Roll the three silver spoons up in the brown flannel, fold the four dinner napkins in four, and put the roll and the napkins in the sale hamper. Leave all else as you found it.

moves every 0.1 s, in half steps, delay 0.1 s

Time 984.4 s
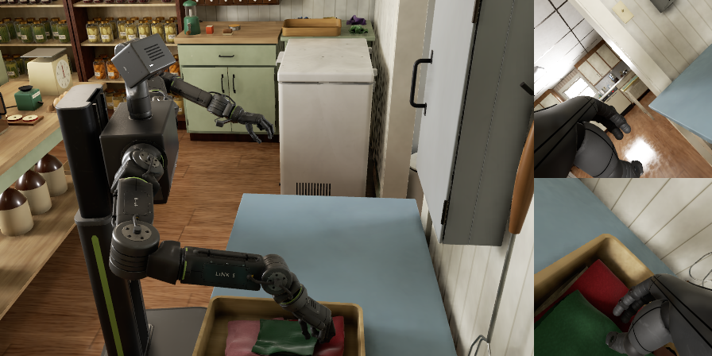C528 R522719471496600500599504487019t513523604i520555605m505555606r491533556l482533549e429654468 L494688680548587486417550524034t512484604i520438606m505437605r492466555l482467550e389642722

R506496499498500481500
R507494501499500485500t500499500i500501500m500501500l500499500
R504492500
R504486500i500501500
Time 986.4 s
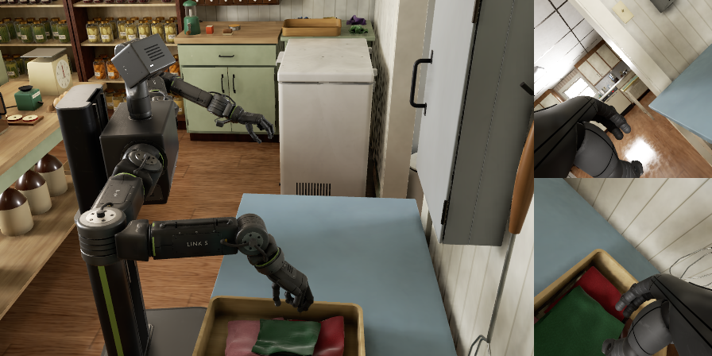C528 R507694471487599502598514487036t513515605i520564606m505564606r491533556l482533550e415645468 L494688680548587486417550524034t512484604i520438606m505437605r492466555l482467550e389642722

R439468498503500516500t500497500i500503500m500503500
R451474499502500513500
R469482499502500508500t500498500
Ri500501500
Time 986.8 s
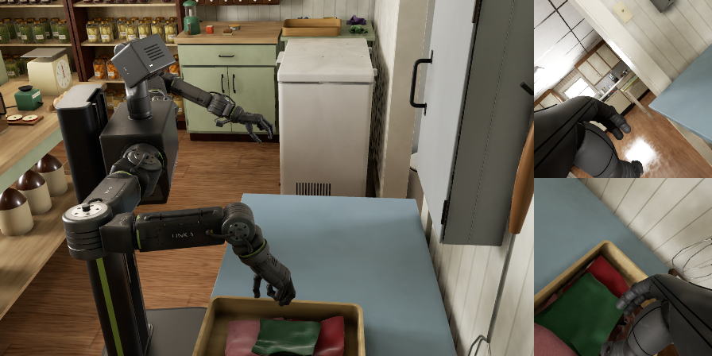C528 R497689470478597503597522487042t512512605i520567606m505567606r491533556l482533550e409642468 L494688680548587486417550524034t512484604i520438606m505437605r492466555l482467550e389642722

R493496499
hold
hold
R489496501t500497500i500502500m500502500
R479494501t500498500
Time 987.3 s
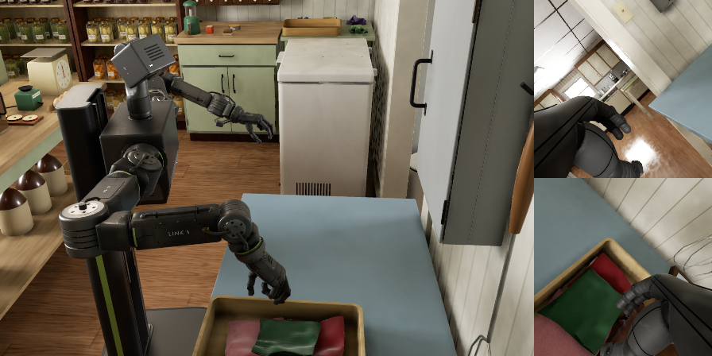C528 R495687470476597503596524487043t512511605i520567606m505567606r491533556l482533550e408641468 L494688680548587486417550524034t512484604i520438606m505437605r492466555l482467550e389642722

R464490504501500502500t500496500i500504500m500504500
R455488504t500498500i500502500m500502500
R445484506t500495500i500505500m500505500
R439484507t500497500i500502500m500503500
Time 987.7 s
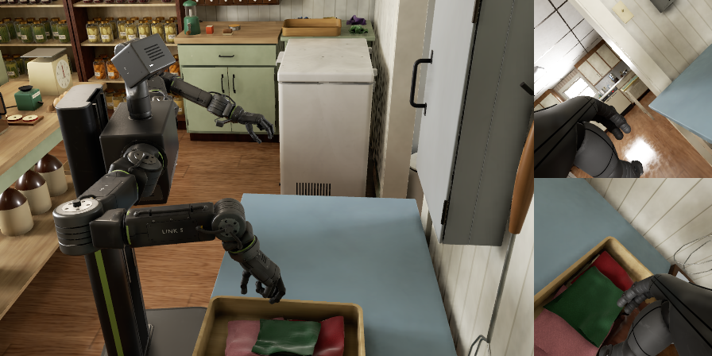C528 R491686470476597504596525487050t512508605i520571606m505571606r491533556l482533550e404640469 L494688680548587486417550524034t512484604i520438606m505437605r492466555l482467550e389642722

R435482507499500503500t500495500i500505500m500505500
R430482507t500497500i500503500
R428480508t500495500i500505500m500505500
R428480508502500504500
